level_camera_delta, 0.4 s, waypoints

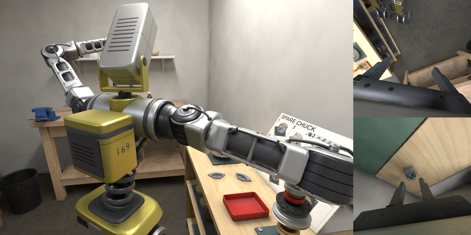R 565 475 356, 15 92 37, -92 0 39, 36. L -290 98 988, 0 100 0, -86 0 51, 110. Base. Camera 509, -1 28 96, 100 3 0

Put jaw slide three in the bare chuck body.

R500515500500500500500 L500500500 B500500500
